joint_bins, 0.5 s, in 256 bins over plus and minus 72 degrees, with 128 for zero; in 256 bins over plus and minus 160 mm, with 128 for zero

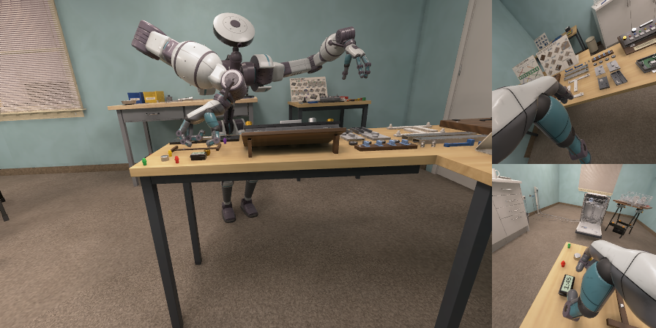R joints 145 34 -129 91 -104 94 -7, 849 -337 798, 36 -16 -92, -37 -93 2, 29, tips 24 24 134, 24 93 135, 8 54 93. L joints 107 110 -54 121 95 -66 16, 520 573 1019, 0 0 -100, -100 0 0, 119, tips 22 14 152, 30 -130 154, 6 -130 154. Torso joints 269. Base. Camera 1595 -401 969, -91 27 -31, 30 95 -5

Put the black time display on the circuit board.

123 128 130 124 125 127 126 62 128 128 128 128 128 128 128 128 128 128 128 128 128 128 128 128 255 128 128 128 128 128 128 128 128 128 129 128 128 128
